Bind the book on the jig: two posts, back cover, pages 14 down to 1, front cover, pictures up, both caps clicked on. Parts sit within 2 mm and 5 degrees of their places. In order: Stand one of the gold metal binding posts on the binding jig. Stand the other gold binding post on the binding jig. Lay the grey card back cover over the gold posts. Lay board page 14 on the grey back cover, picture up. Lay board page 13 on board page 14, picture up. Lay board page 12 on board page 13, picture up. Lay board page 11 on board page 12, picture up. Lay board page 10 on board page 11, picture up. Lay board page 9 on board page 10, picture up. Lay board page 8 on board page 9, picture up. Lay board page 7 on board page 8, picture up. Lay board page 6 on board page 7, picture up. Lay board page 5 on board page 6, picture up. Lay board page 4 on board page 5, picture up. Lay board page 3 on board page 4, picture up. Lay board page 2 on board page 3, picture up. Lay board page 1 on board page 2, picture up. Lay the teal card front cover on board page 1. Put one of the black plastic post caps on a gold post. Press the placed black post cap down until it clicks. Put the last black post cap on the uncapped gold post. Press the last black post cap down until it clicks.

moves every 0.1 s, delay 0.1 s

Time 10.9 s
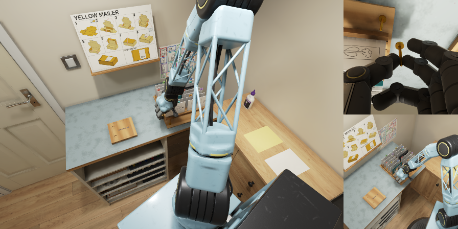C549 R483692423478594526413493452001t500487676i530519678m500511678r470475619e523525359

R444503496499494501500
R444504496499494500500
R443504497500494500500
R443504497501493500500
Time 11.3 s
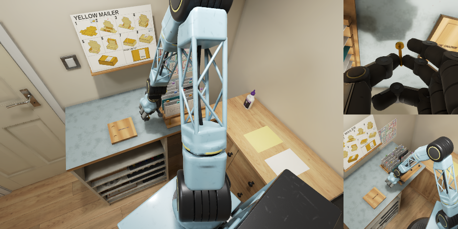C549 R460693421475594523417492445001t500487676i530519678m500511678r470475619e508527361

R444504497501494500500e458508501
R444505496500494501500e458510501
R443507495500494501500e459511501
R444507495500494500500e461512500
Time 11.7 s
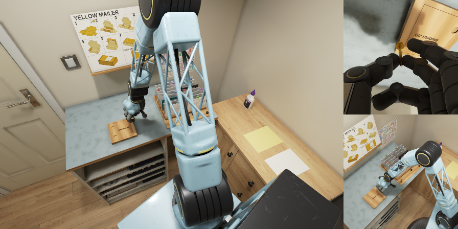C549 R434695420473594521423492437001t500487676i530519678m500511678r470475619e491530362

R445509493500495500500
R446510492501496500500
R454512491
R464512492
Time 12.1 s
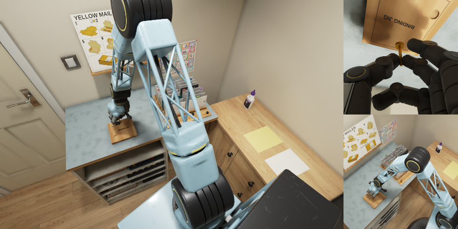C549 R412699418472594519428492431001t500487676i530519678m500511678r470475619e475535362

R480512495500500501500
R492509498
R500505500
hold
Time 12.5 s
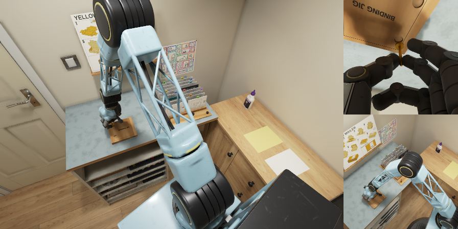C549 R401703416471594519428492431001t500487676i530519678m500511678r470475619e466540362

hold
hold
R500504500
R500507500500500499500
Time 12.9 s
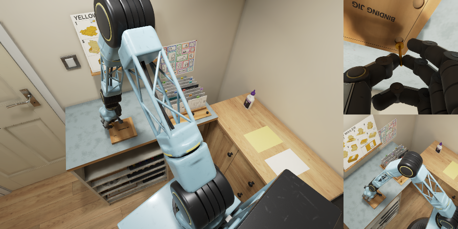C549 R401704416471594519428492431001t500487676i530519678m500511678r470475619e466540362

R500509501
R499508501
R500506500
R500505500
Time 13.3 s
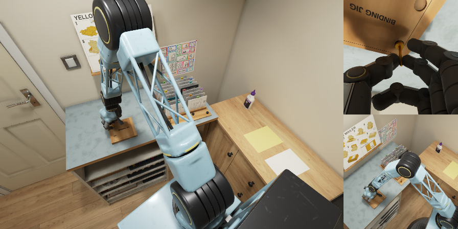C549 R401707416472594519428492431001t500487676i530519678m500511678r470475619e464542363

R500504500
R501504500
hold
hold
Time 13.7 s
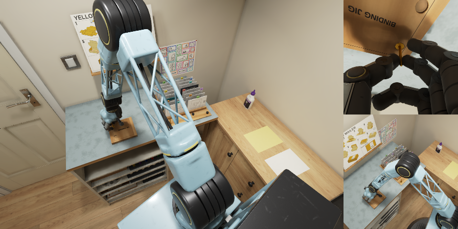C549 R401709416472594519428492431001t500487676i530519678m500511678r470475619e464543364

R500500500
hold
hold
Rt500484500m500512500
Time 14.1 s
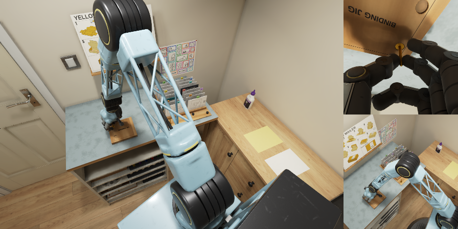C549 R401709416472594519428492431001t500487676i530519678m500511678r470475619e464543364

Rt500482498m500510498
Rt500484497m500510498
Rt500493499m500505500
Rt500502501m500501502
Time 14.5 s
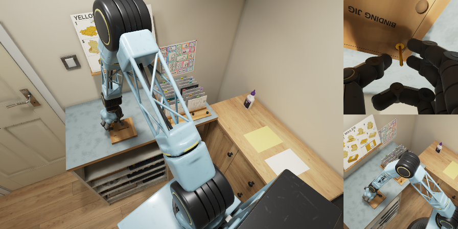C549 R401709416472594519428492431026t500471674i530519678m500521676r470475619e464543365

Rt500506502
hold
Rm500499500
Rt500502500
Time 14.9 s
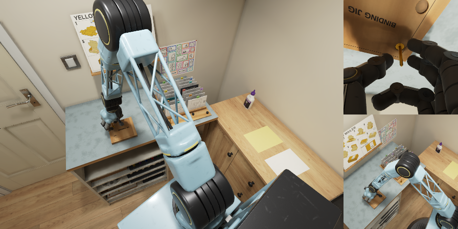C549 R401709416472594519428492431023t500475676i530519678m500521678r470475619e464543365

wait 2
R500495500
R501488500
R505474499
R513465498
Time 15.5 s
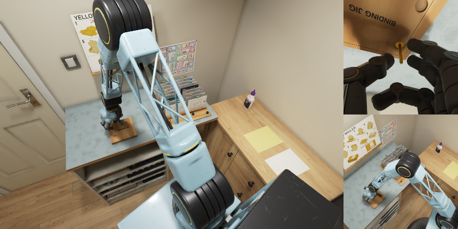C549 R401707416472594519428492431021t500477676i530519678m500521678r470475619e465542363

R529465497500501500500
R544473496500502500500
R554483496500503500500
R557490497500503500500
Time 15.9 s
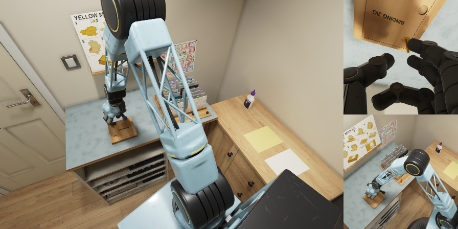C549 R412694415472594520427493432021t500477676i530519678m500521678r470475619e475532357

R558497498499503500500
R559502500499503500500
R558505501500503500500
R557505502500504500500
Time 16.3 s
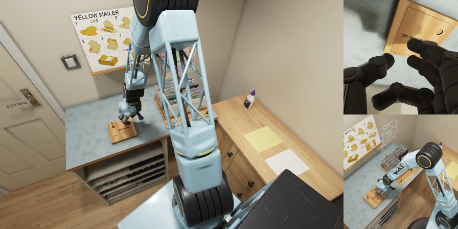C549 R435692414473594521425492435021t500477676i530519678m500521678r470475619e493526358

R555506504500504500500
R555506506500503500500
R555507508499503500500
R555507509499503500500
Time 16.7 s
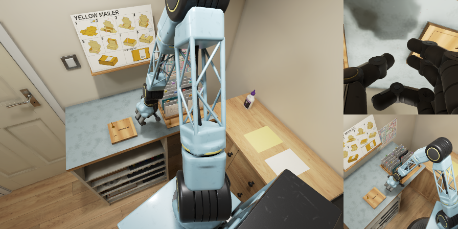C549 R458694415473594523421493439021t500477676i530519678m500521678r470475619e510526360

R555508511500504500500
R555510513500504500500
R551511515500504500500
R545512515500504500500
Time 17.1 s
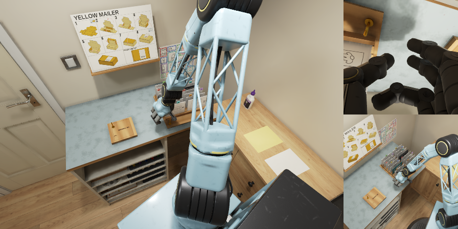C549 R480698419474594523419492443021t500477676i530519678m500521678r470475619e529529363

R530512510500504500500
R515511505
R504507502
R501503501501501500500
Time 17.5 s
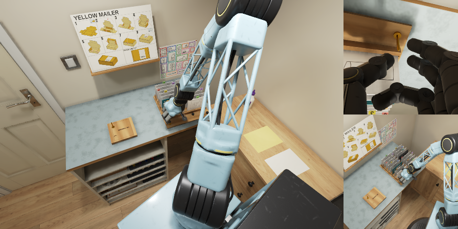C549 R493703423475594524416491446021t500477676i530519678m500521678r470475619e539533366

hold
hold
hold
R499504499
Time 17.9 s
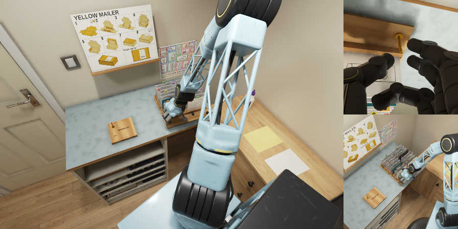C549 R494703424475593525416492447021t500477676i530519678m500521678r470475619e539534366

R499509499
R499514499
R499514501
R499513500
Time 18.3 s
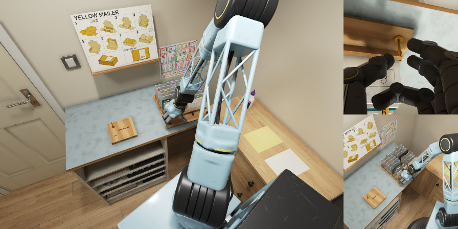C549 R494706423475594525416492447021t500477676i530519678m500521678r470475619e539536369

R500510500
R500507499
hold
R500501500
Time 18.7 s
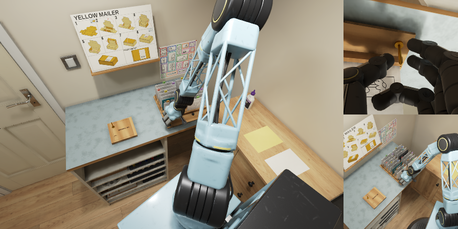C549 R494711423475593525416492447021t500477676i530519678m500521678r470475619e538539372

hold
hold
hold
Rt500511500m500489500
hold
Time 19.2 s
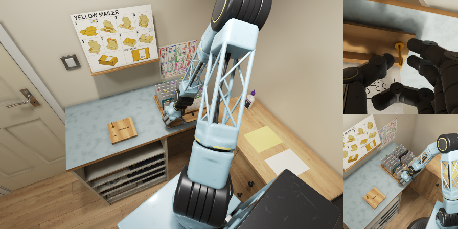C549 R494711423475593525416492447021t500477676i530519678m500521678r470475619e538539373

hold
Rt500504500
Rt500503500m500497499
Rt500504499m500496498
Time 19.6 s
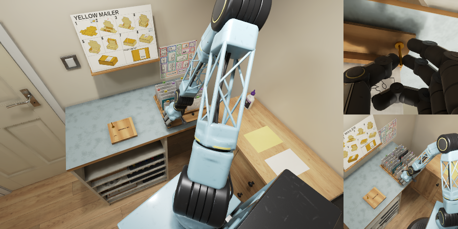C549 R494711423475593525416492447003t500486676i530519678m500512679r470475619e538539373

Rt500505499m500494498
Rt500506498m500493497
Rm500491497
Rt500506497m500490496
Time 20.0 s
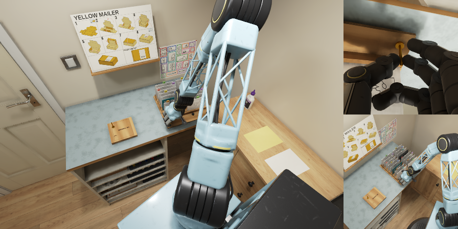C549 R494711423475593525416492447002t500487676i530519678m500512679r470475619e538539373

hold
hold
R500496499
R497491498
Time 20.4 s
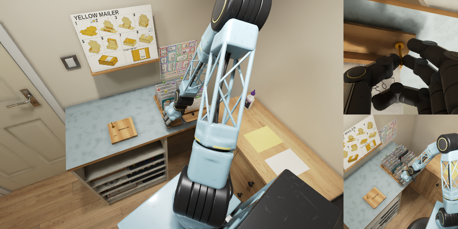C549 R494711423475593525416492447001t500488676i530519678m500512679r470475619e538539373

R483488494
R467487490
R454488486
R449490484
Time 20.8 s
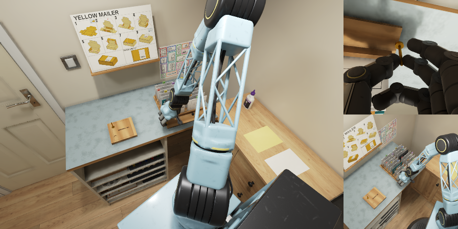C549 R487707421475593525416492447001t500487676i530519678m500512679r470475619e532535370

R448492484499501499500
R448494485e450492492
R446494485500501500500e454495491
R444495484e453496490
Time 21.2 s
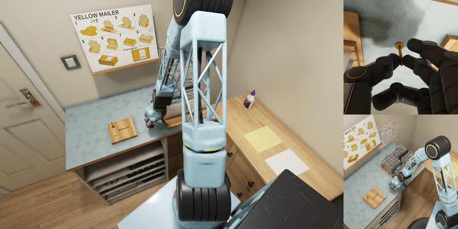C549 R467704415476594525415492448001t500488676i530519678m500512679r470475619e513531367

R442496484500501500500e451498489
R444498484e453499488
R445499483500501500500e454501487
R444500482500501500500e454502486
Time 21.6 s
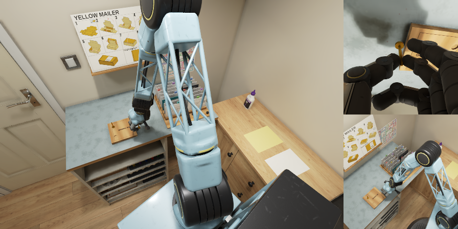C549 R441702408476594525414492449001t500488676i530519678m500512679r470475619e493530363

R447501483e457504486
R453502483500501500500e460504486
R458502484e462504484
R462503485501501500500e464504483
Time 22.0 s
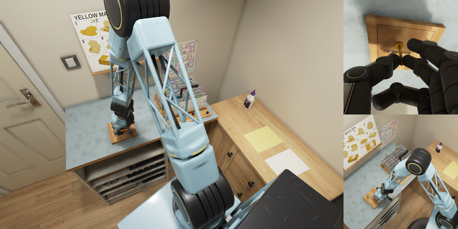C549 R423703403476594526414492450001t500488676i530519678m500512679r470475619e475531357

R466504486501501500500e468505484
R478505491
R491505496
R499504500
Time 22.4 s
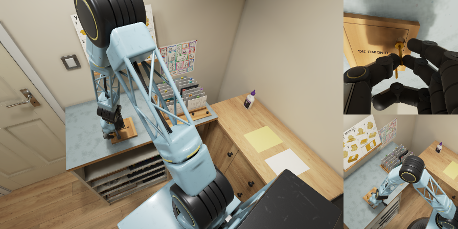C549 R409704397477594527413493451001t500488676i530519678m500512679r470475619e463533351

hold
hold
hold
hold
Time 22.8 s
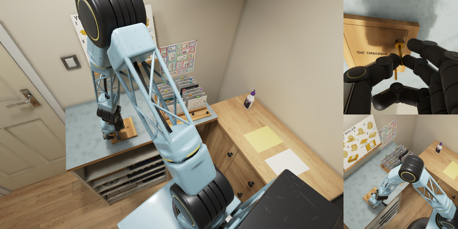C549 R409705397477593527413492451001t500488676i530519678m500512679r470475619e462534352

hold
R500502500499500501500
R499504501498500502500
R500505502
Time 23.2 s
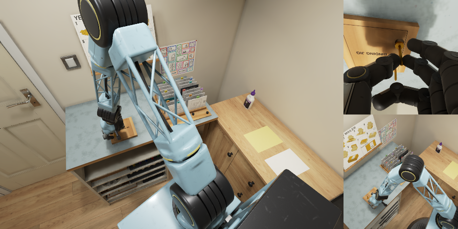C549 R409706397476594526413491451001t500488676i530519678m500512679r470475619e463534353

R499504501499500501500
R499504499
R500504499
R501504500
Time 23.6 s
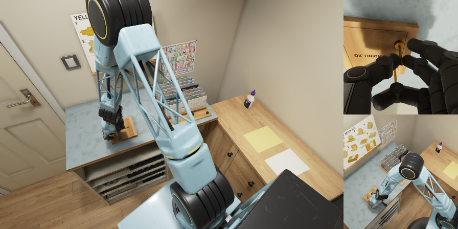C549 R408708398475594525413490451001t500488676i530519678m500512679r470475619e465536357

R501504500
R500502500
hold
hold
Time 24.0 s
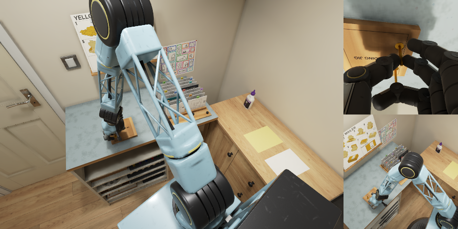C549 R409709397475594525413490451001t500488676i530519678m500512678r470475619e466538359

hold
Rt500490500m500507500
Rt500484499m500511500
Rt500481499m500512500
Rt500495500m500504500
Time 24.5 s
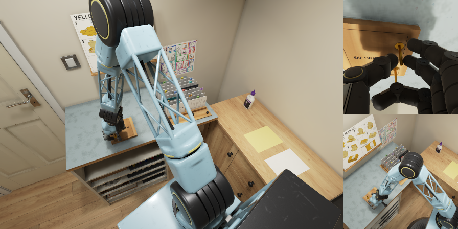C549 R408709397475594525413490451012t500481676i530519678m500516678r470475619e466537359

Rt500504501m500497500
Rt500509501m500495500
Rm500496500
Rt500504500
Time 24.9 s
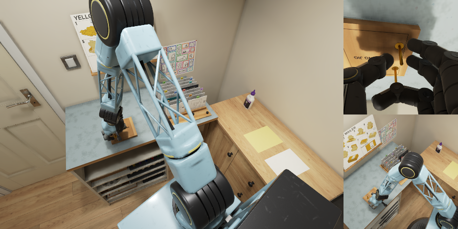C549 R408709397475594525413490451019t500477676i530519678m500519678r470475619e466537359

hold
hold
R500495500
R500489500500501501500
R502476500500502502500
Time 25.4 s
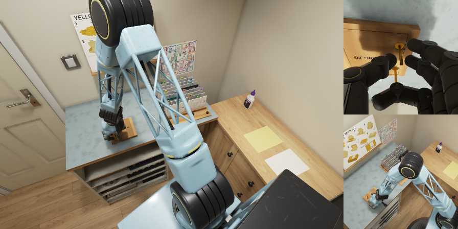C549 R409708397475594525413490451013t500481676i530519678m500517678r470475619e466537358

R505467502499505503500
R513465506498508504500
R520471509497512506500
R525477512497513507500
